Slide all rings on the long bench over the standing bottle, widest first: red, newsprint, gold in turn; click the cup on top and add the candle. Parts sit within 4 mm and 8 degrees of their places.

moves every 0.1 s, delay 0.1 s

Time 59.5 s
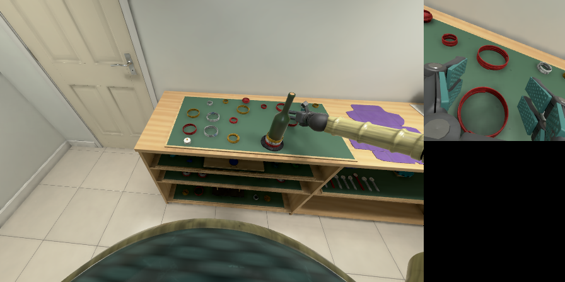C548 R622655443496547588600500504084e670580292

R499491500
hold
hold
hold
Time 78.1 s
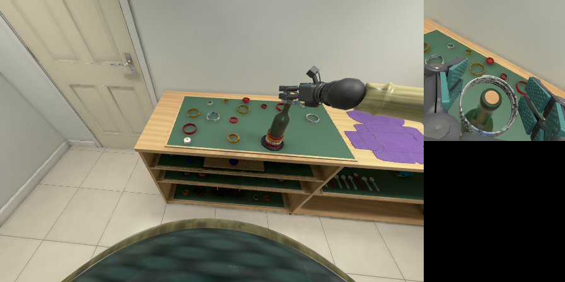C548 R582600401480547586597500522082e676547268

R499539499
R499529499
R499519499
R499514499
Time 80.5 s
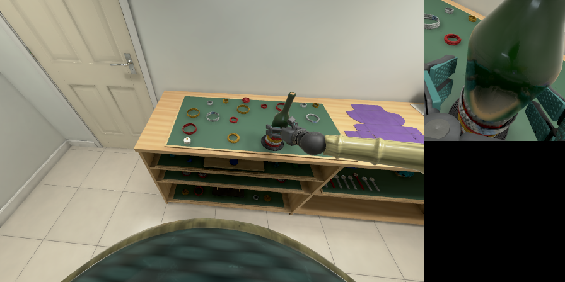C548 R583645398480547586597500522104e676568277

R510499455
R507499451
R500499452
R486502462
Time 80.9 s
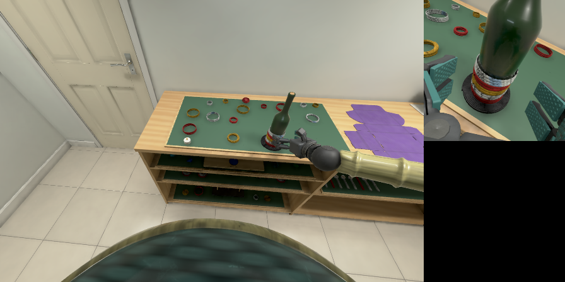C548 R585644377480547586598500522104e682573256

R471504474500499500500
R456506488
R447508497500499500500
R444508504500499500500
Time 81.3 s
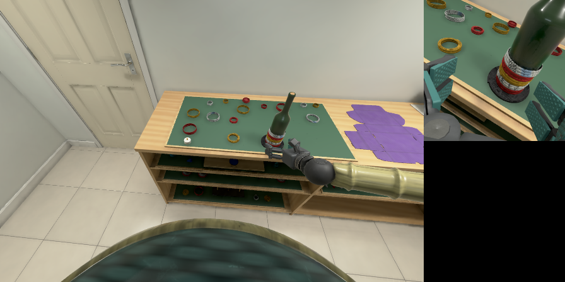C548 R572646370480547586597500523104e681573262

R445507509
R446505516500498500500
R447505523
R452503530
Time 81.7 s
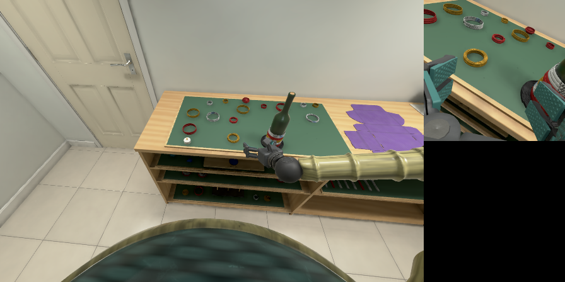C548 R549649375478547586597500525104e669572293

R456502535
R460502538499499500500
R462502540
R463501541
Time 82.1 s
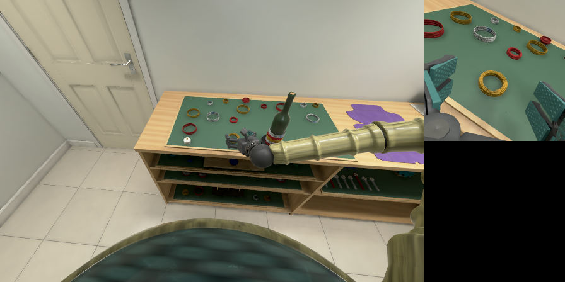C548 R530651390478547585597500526104e651571318

R463501542
R464501542
R464501541501499500500
R464501541
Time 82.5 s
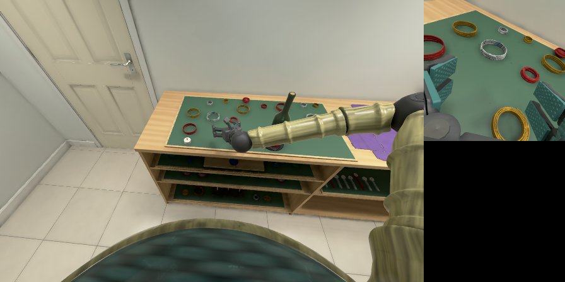C548 R514651409477547585597500526104e634570334

R464501542
R464501542
R464502542500499500500
R464501542
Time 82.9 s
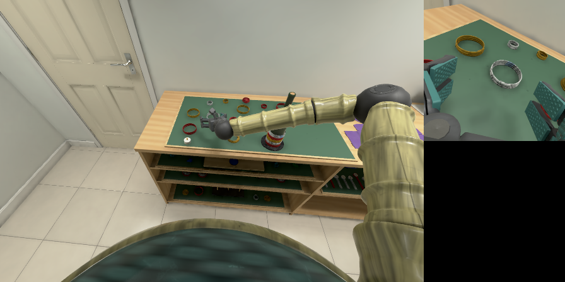C548 R498652427477547585596500526104e616571345

R464501542
R464501542
R465501541
R469501537500499500500
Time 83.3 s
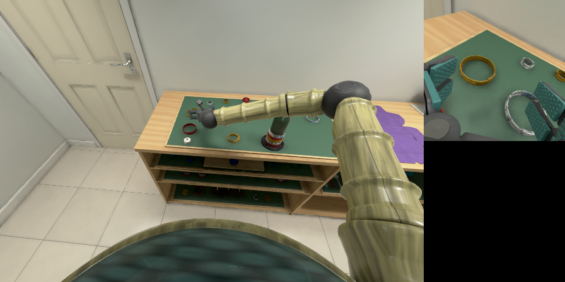C548 R482653445476547585596500527104e598573353

R474501531
R482500523
R490499515
R497499508
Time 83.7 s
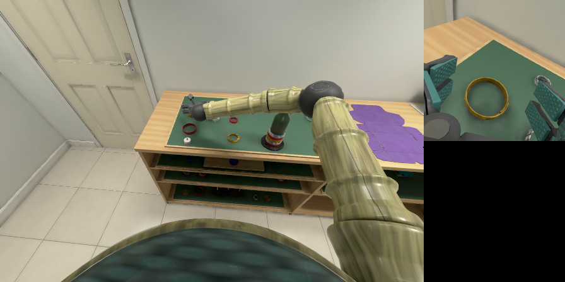C548 R471654457476547585596500528104e583576358

hold
hold
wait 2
R501500501
hold
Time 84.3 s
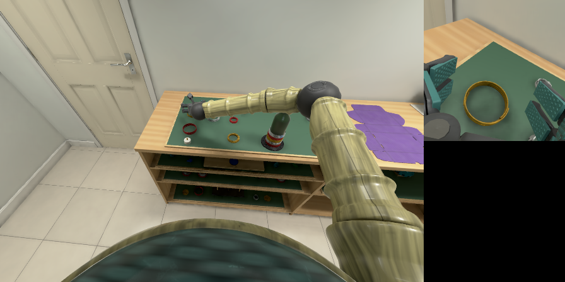C548 R471654458476547585596500528104e581576358

hold
hold
R499505505
R498511510
R497518512
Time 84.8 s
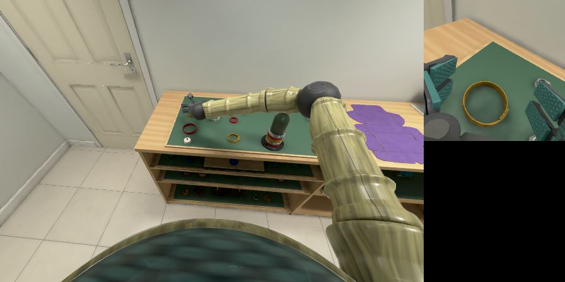C548 R471655459476547585596500528104e580577358

R498520511
R498518507
R499514502
R500507500
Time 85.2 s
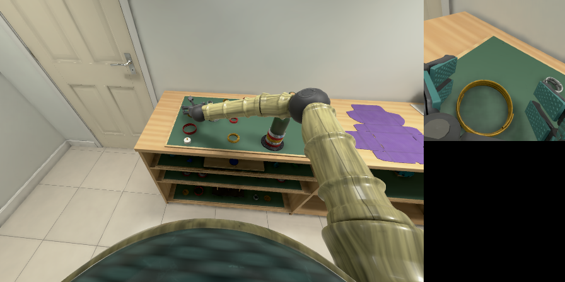C548 R470662463476547585596500528104e576583359

R500501500
hold
R499500500500500500478
hold
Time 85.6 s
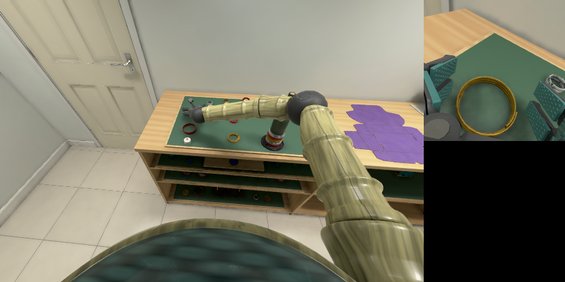C548 R470664464476547585596499528104e576584359

hold
hold
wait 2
R500499499
R500492499
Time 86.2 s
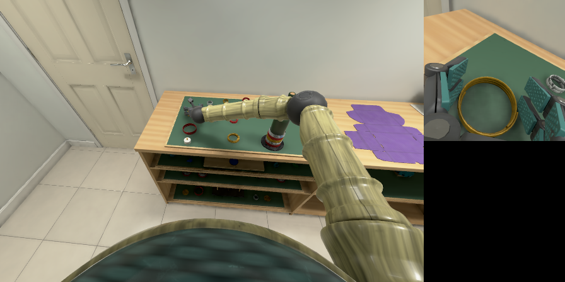C548 R470664464476547585596500528082e576584359

R500483500
R500473500
R500469500
R500473500
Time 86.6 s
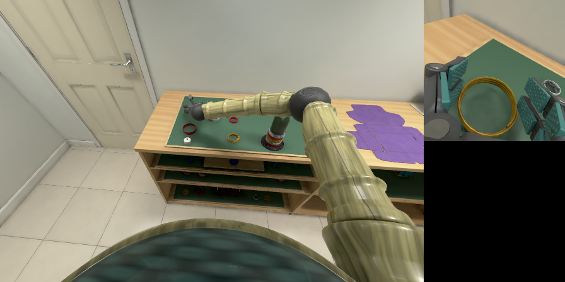C548 R470658464476547585596500528082e577580359

R499482500
R500491500
R500497500
hold
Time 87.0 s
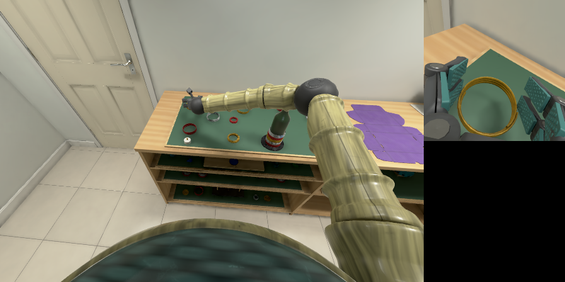C548 R470649464476547585596500528082e578574358

hold
hold
R506496496
R514490492
R524482487
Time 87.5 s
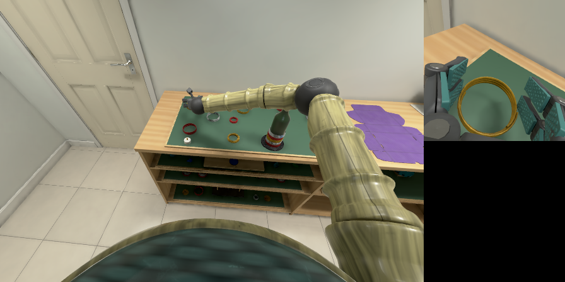C548 R471649463476547585596499528082e580573358

R532476482
R538472479500501500500e541472486
R540471478
R540470478
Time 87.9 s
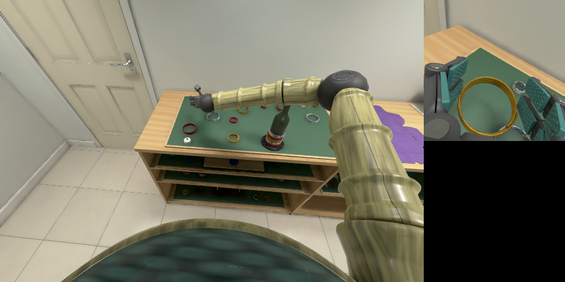C548 R486638455476546585596500527082e598562352

R540471478
R541471478499501500500
R541470477
R540470477
